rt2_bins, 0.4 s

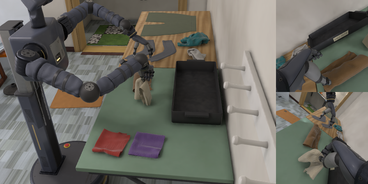R 564 59 153, 0 7 -100, 3 100 7, 0, tips 16 47 121, 16 61 126, 3 56 124, -13 53 122, -28 56 109. L 515 360 155, 2 -20 -98, -100 0 -2, 88, tips 15 5 124, 21 -98 125, 4 -98 125, -13 -99 121, -27 -97 106. Base. Camera 801 -1345 1019, -16 82 -55, 99 15 -6

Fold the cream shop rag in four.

0 128 132 128 130 129 129 255 128 128 128 128 127 127 128 128 128 128 128 128 128 127 128 127 132 126 126 128 128 22 128 128 128 128 128 128 128 128 128 128 128 128 128 128 128 128 128 128
